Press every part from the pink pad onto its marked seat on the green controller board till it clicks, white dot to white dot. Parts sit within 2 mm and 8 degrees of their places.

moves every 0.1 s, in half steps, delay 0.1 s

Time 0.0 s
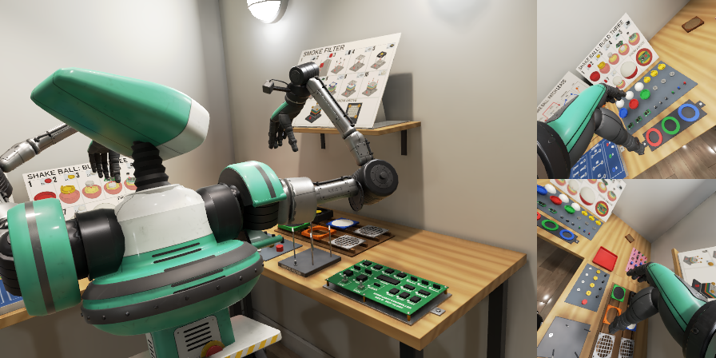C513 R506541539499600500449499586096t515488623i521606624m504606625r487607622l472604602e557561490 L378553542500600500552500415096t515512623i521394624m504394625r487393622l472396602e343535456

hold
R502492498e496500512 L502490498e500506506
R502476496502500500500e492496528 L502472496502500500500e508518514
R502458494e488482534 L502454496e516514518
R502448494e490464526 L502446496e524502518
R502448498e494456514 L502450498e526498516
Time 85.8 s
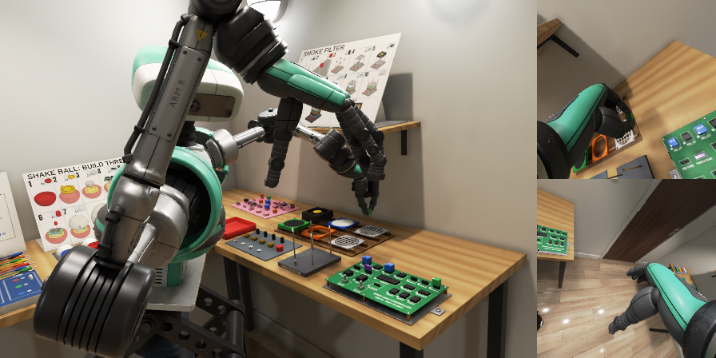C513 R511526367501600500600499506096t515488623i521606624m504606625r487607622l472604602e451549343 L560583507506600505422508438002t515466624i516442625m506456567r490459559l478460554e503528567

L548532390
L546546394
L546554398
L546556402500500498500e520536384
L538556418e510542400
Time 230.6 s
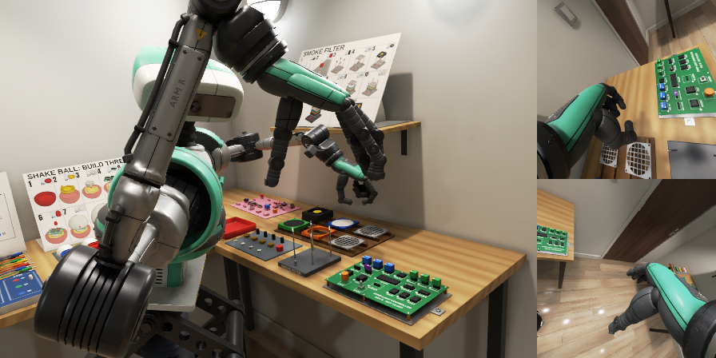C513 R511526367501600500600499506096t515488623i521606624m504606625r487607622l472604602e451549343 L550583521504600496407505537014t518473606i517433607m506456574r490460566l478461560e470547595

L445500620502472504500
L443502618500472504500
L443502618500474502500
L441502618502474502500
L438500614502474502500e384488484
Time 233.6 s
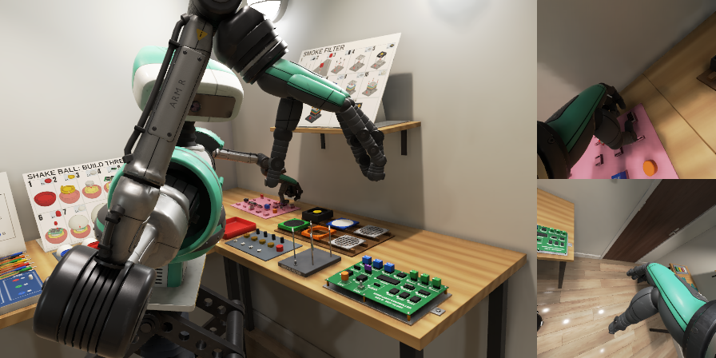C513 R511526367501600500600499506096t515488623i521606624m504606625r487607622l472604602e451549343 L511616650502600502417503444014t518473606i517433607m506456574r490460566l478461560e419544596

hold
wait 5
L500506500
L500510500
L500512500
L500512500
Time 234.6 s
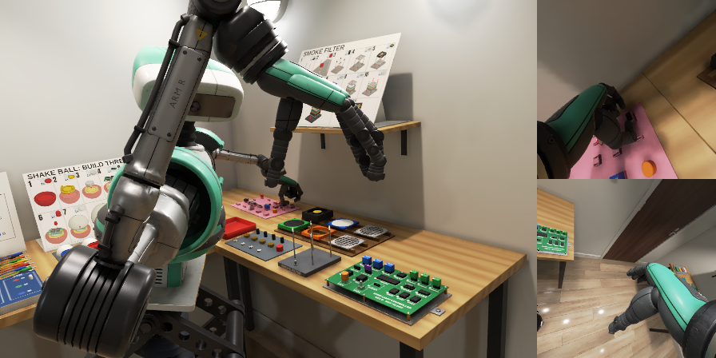C513 R511526367501600500600499506096t515488623i521606624m504606625r487607622l472604602e451549343 L511617650502600502417503444014t518473606i517433607m506456574r490460566l478461560e420544597

L500508500
L500504500
hold
hold
Lt500497500i500502501
Lt500495500i500504501
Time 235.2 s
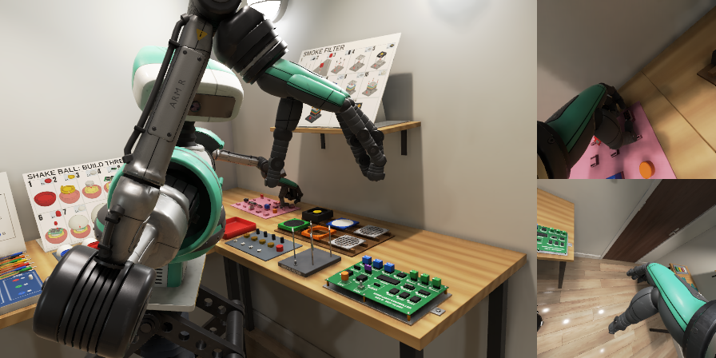C513 R511526367501600500600499506096t515488623i521606624m504606625r487607622l472604602e451549343 L511619650502600502417503444014t518473606i517433607m506456574r490460566l478461560e420544597

Li501505500
Lt500497500i501505500
Li501505500
Lt500503500i500505500
Lt500501499i500502499
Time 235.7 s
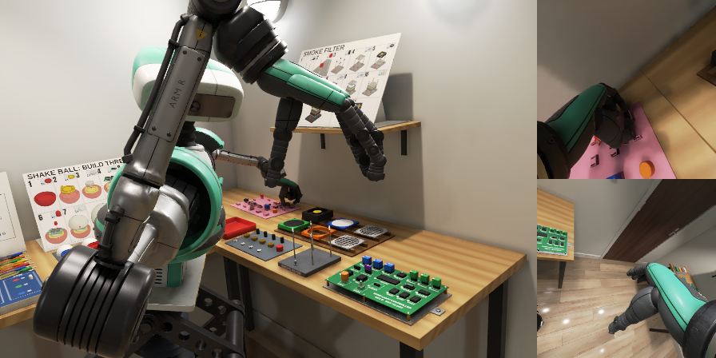C513 R511526367501600500600499506096t515488623i521606624m504606625r487607622l472604602e451549343 L511619650502600502417503444007t517470607i518440609m506456574r490460566l478461560e420544597

Lt500497498i500502498m500500497r500500497l501500498
Li500502498
Lt501496499i501504498m500500497r500500497l501500497
Lt500497499i501506498m500500497r500500497
Li501505498m500500497r500500497l500500498
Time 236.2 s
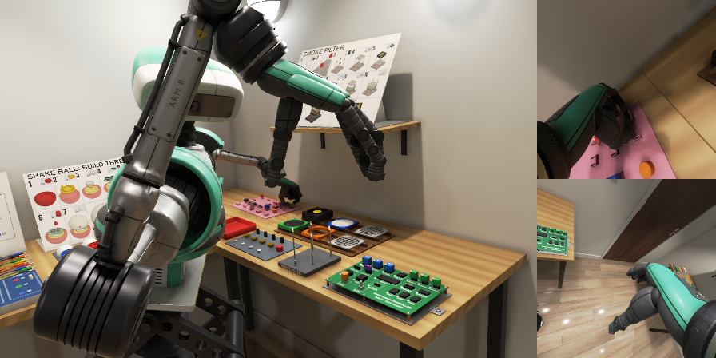C513 R511526367501600500600499506096t515488623i521606624m504606625r487607622l472604602e451549343 L511619650502600502417503444006t518469607i518439608m506456570r490460563l479461557e420544597

Lm500500497r500500497l500500498
hold
Lm500500497r500499498l500499498
hold
L500498500
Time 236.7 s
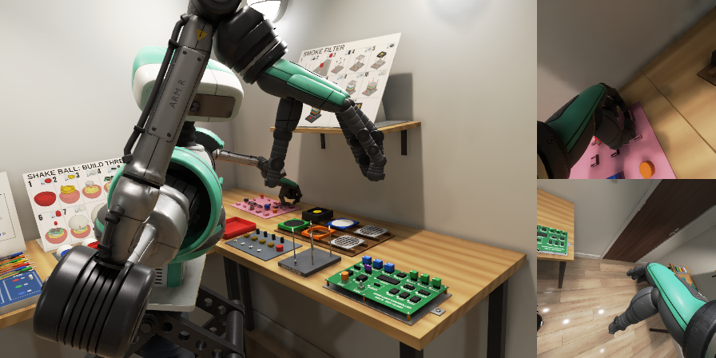C513 R511526367501600500600499506096t515488623i521606624m504606625r487607622l472604602e451549343 L511619650502600502417503444006t518469607i518439608m506456566r490459559l478460553e420544597

L500494500m500499499r500499498l500499499
L500484500
L500470500e490502496
L494450496e480504492
L486432492
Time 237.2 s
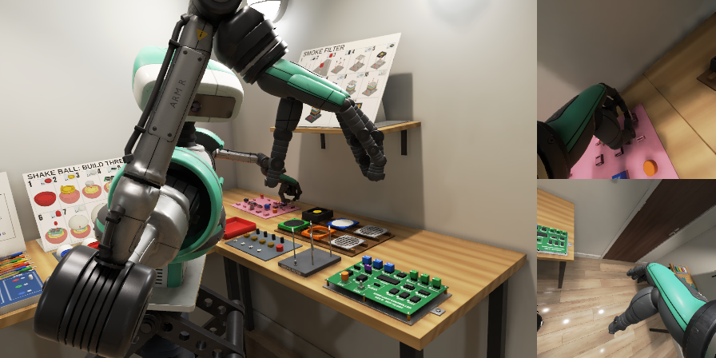C513 R511526367500600500600500506096t515488623i521606624m504606625r487607622l472604602e451550343 L511612650503600502417503444006t518469607i518439608m506455565r490458557l478459552e418544596

L462438468
L434454440500498500500
L438466412e416484450
L466474388e434490456
L507480380e464492474
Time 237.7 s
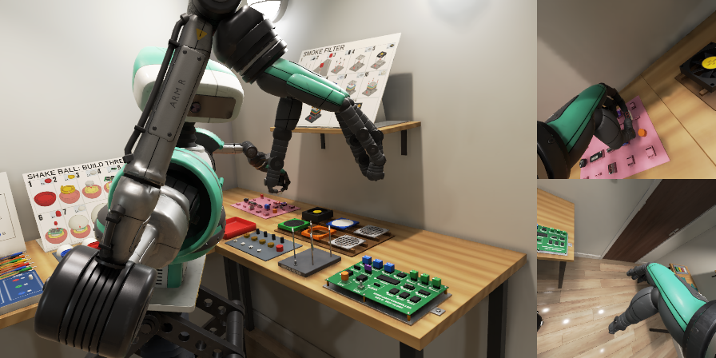C513 R511526367501600500600499506096t515488623i521606624m504606625r487607622l472604602e451549343 L499600631503600503418504443006t518469607i518439608m506455565r490458557l478459552e399541586

L539488380e498496498
L559496382498498502500e526502520
L568498386e548504534
L570500386e564508542
L570502386498500500500e580512546
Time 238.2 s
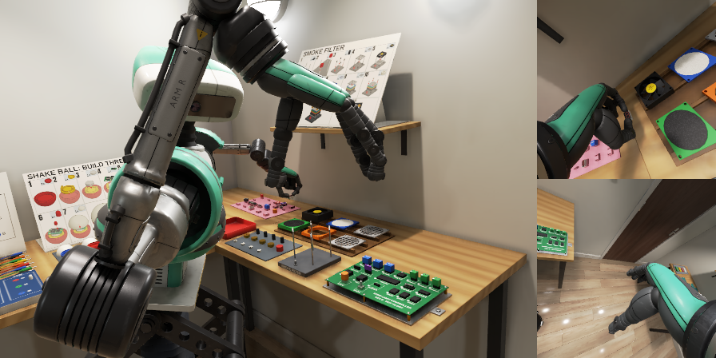C513 R511526367501600500600500506096t515488623i521606624m504606625r487607622l472604602e451549343 L513598599502600502419503442006t518469607i518439608m506455565r490458557l478459552e407541591

L570498388498498500500e596510546
L568500388e610512542
L566502386
L564498384
L560498384500498500500
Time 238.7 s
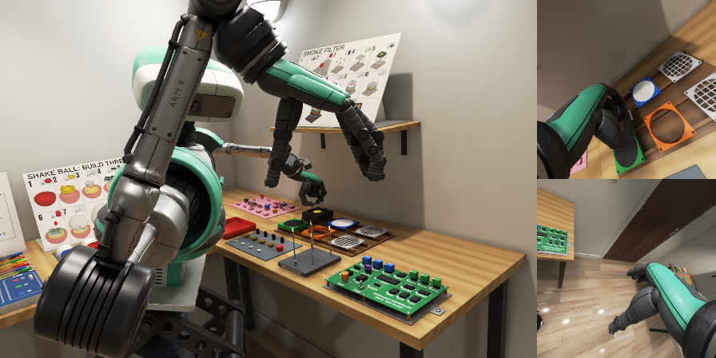C513 R511526367501600500600499506096t515488623i521606624m504606625r487607622l472604602e451549343 L530598571502600502419503441006t518469607i518439608m506455565r490458557l478459552e431544599

L558500384
L561500382
L561500382e648510457
L561500382500498500500
L559498382
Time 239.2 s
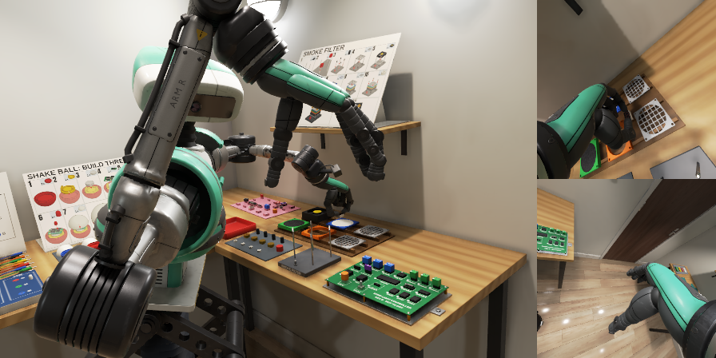C513 R512526367501600500600500506096t515488623i521606624m504606625r487607622l472604602e451550343 L548598536502600502420503440006t518469607i518439608m506455565r490458557l478459552e479548591

L553500378
L547500376498500498500
L535498372e590504400
L523498370500498500500e580500392
L517500370e568502386
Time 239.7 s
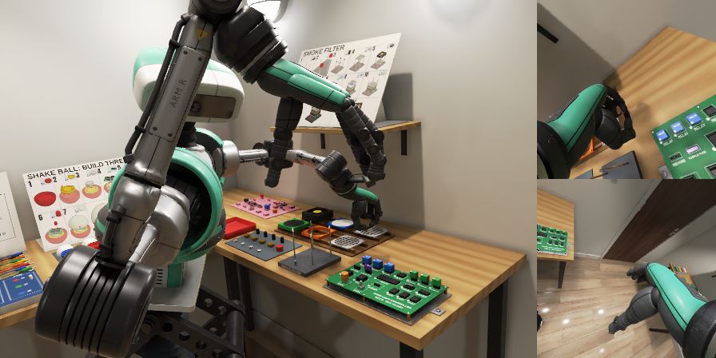C513 R511526367501600500600499506096t515488623i521606624m504606625r487607622l472604602e451549343 L559598501502600502421503438006t518469607i518439608m506455565r490458557l478459552e506551564

L515504368e557490382
L513506368498500498500e545482378
L513506370e531492376
L513510372500498498500e519504372
L513516376e507508374
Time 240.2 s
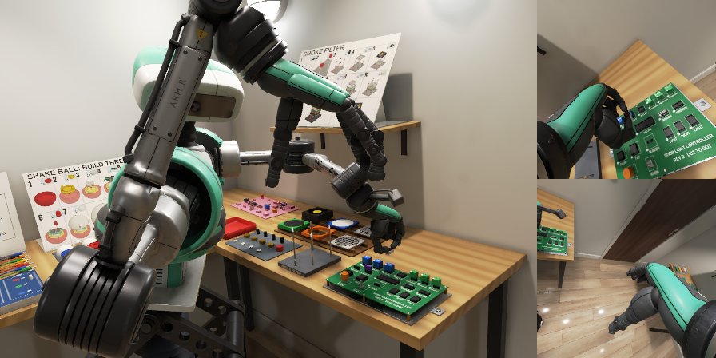C513 R511526367501600500600499506096t515488623i521606624m504606625r487607622l472604602e451549343 L562600466503600502422503437006t518469607i518439608m506455565r490458557l478459552e516549530

L508534410498500500500
L504550452
L502550484
L500538498
L500522502
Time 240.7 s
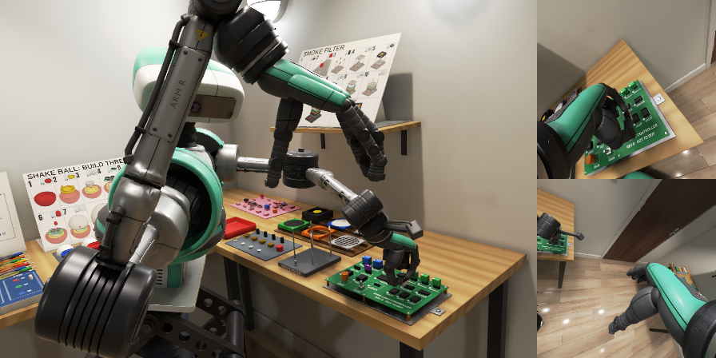C513 R512526367501600500600499506096t515488623i521606624m504606625r487607622l472604602e451549343 L563611452502600502422503437006t518469607i518439608m506455565r490458557l478459552e515555516

hold
hold
hold
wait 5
L502504500496500500500
L504508500494500500500
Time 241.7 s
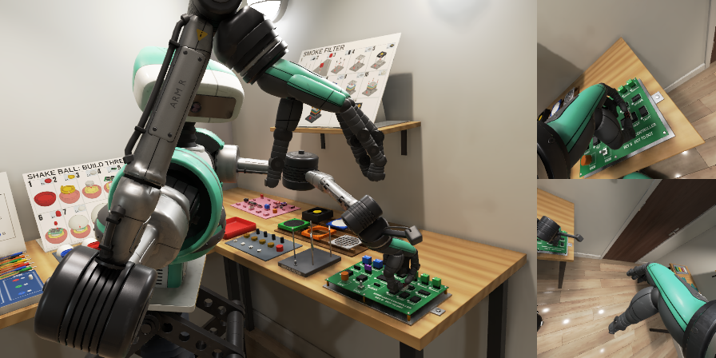C513 R511526367501600500600499506096t515488623i521606624m504606625r487607622l472604602e451549343 L563612452503600502422503437006t518469607i518439608m506455565r490458557l478459552e515555516

L504508500
L502508500
L500508500
L498508500
hold
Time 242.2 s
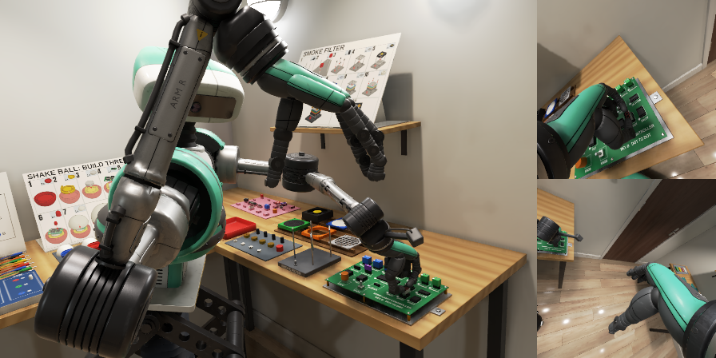C513 R511526367501600500600499506096t515488623i521606624m504606625r487607622l472604602e451549343 L564614452503600499422501437006t518469607i518439608m506455565r490458557l478459552e515557517

L500502500
hold
hold
L500502500t500496497i501506498r500499500
L500504500t500494496i501507497m500500499r500499499l500500499
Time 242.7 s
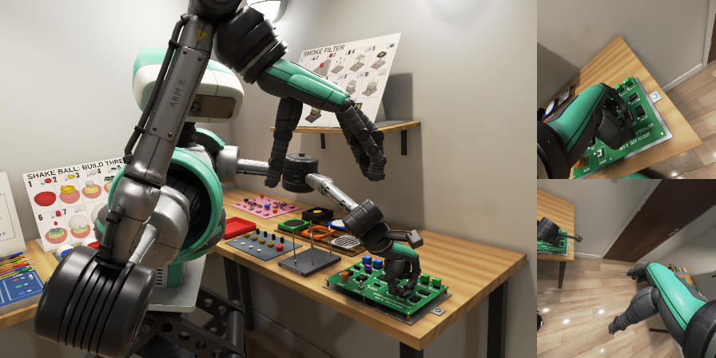C513 R511526367501600500600499506096t515488623i521606624m504606625r487607622l472604602e451549343 L564615452503600499422501437006t518469607i518439608m506455565r490458557l478459552e515557517

L500506500i501508497
L500510500t500494496m500500498
L500514502
L498518502
L498522502
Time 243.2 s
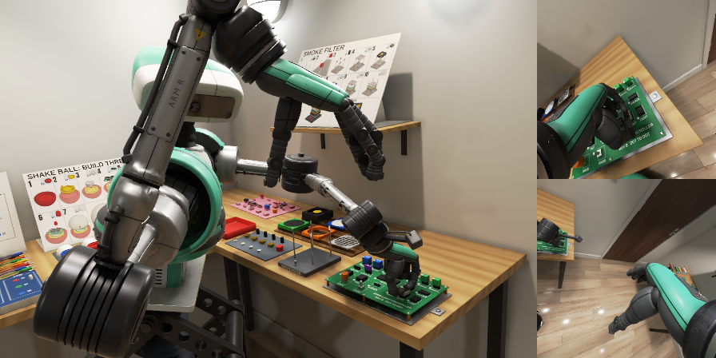C513 R511526367501600500600499506096t515488623i521606624m504606625r487607622l472604602e451549343 L564615452503600499422502437006t517468606i518439608m506455563r490458557l478459552e515557517

L500522502
L500522502
hold
hold
hold
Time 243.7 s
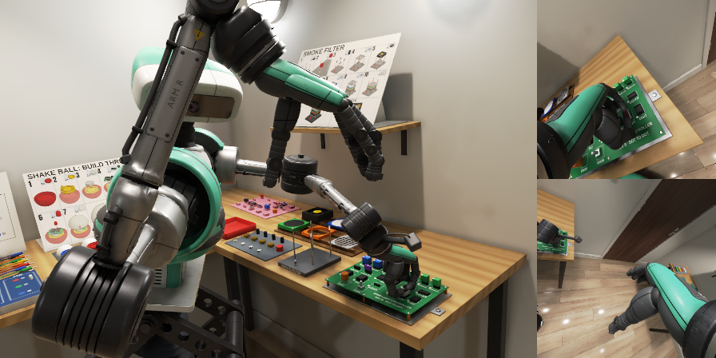C513 R511526367501600500600499506096t515488623i521606624m504606625r487607622l472604602e451550343 L563616452503600499422502437006t518468605i518438608m506455563r490458557l478459552e515558517

L502508502t500496499i501507497
L502500502t500499500i500503499
L502498500t500501500i500499500
Lt500502500
Lt500502499i500497500
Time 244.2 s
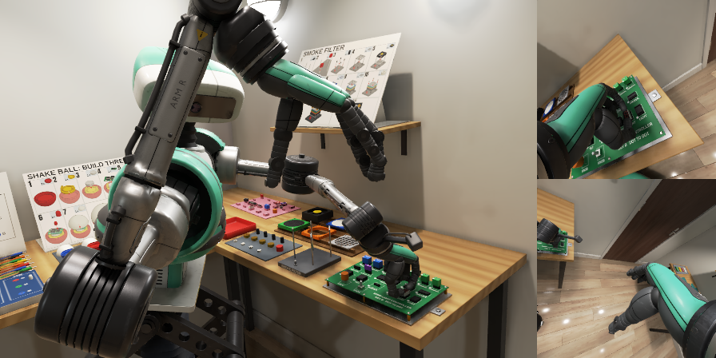C513 R512526367501600500600499506096t515488623i521606624m504606625r487607622l472604602e451549343 L564616452503600499422501437007t517469606i518438608m506455563r490458557l478459552e515558517

Lt500503500i500497500
Lt500503500i500497500
Lt500501501i500497500m500501505r500501504l501501503
Lm500502507l500501503
Li499500500m500502507
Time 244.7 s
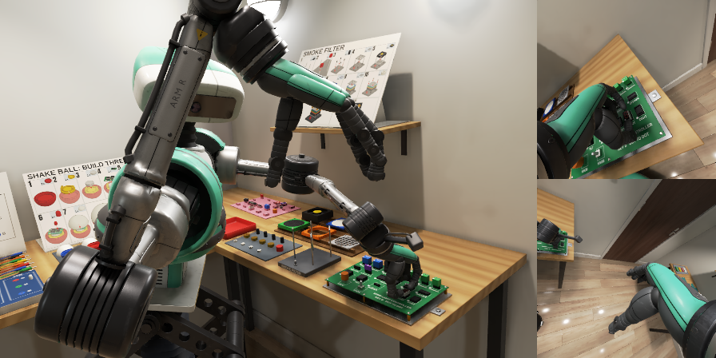C513 R511526367501600500600499506096t515488623i521606624m504606625r487607622l472604602e451549343 L564616452503600499422501437012t518472606i518433608m506457567r490459560l478460554e515558517

L500494500m500500506r500502504l501502503
L500488500m500499504l501502503
L500478502t500501500m500499503r500501503l501501503
L500466502r500500502
L500446506r500500502l500500501
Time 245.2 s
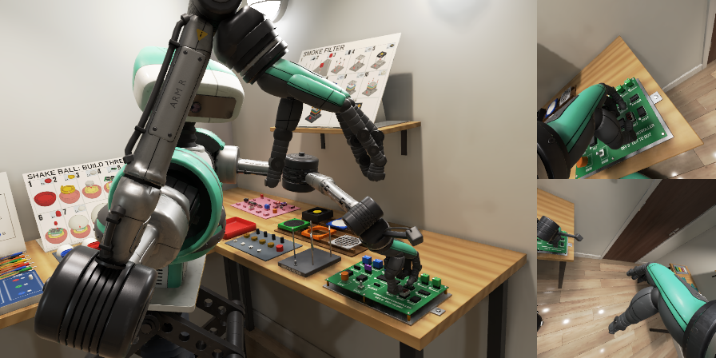C513 R511526367501600500600499506096t515488623i521606624m504606625r487607622l472604602e451549343 L564611452503600499422501437012t518473606i517434608m506457574r490460564l479462558e515556517

L498432518500498500500t500502500i500497499l500500501
L494446556500492500500t499504500i499495499r500499501l500499501
L492470596500488500500t499504500e504468586
L489484620500486500500i500498500e498448604
L487488630502484502500e486442608
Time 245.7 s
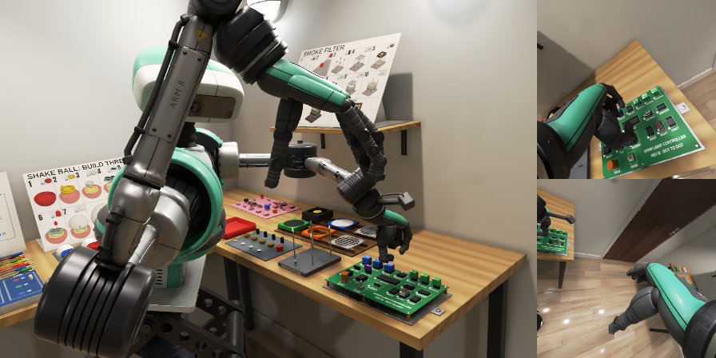C513 R512526367501600500600499506096t515488623i521606624m504606625r487607622l472604602e451549343 L562599470504600499427502431019t517477606i517429607m506456574r490460566l479461559e516547535

L485492632502482504500e476454604
L485494630500482502500e468472602
L485500630500484502500e460490602
L483502630502484502500e452498598
L475500628502484502500e444498594
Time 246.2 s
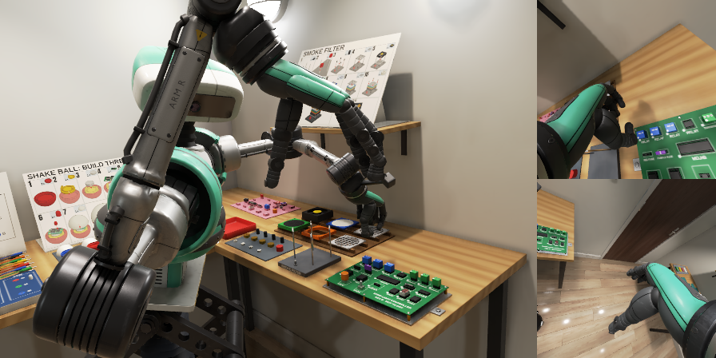C513 R511526367501600500600499506096t515488623i521606624m504606625r487607622l472604602e451549343 L559598502503600499438501422019t517477606i517429607m506456574r490459566l479461559e509540558

L463500624502486502500e434498592
L449500620502486502500e424502588
L442500616502486502500e416502580
L436500612500486502500e406504574
L432500610500486502500e396508568
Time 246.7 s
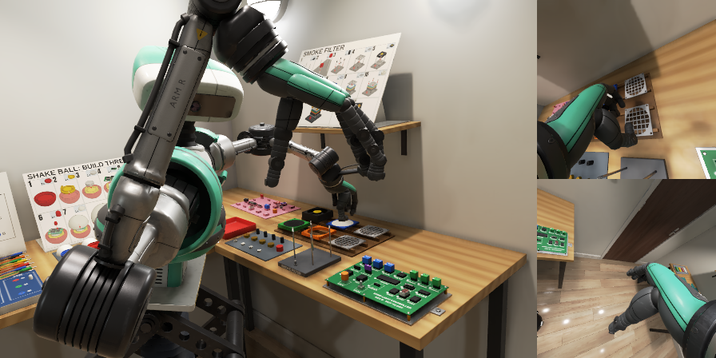C513 R511526367501600500600499506096t515488623i521606624m504606625r487607622l472604602e451549343 L546598539502600500450501414019t517477606i517429607m506456574r490459566l479461559e485541587

L432500610502488502500e388510560
L432500610502488500500e376516549
L434500608500490500500
L434498610502490500500
L432502610502490502500
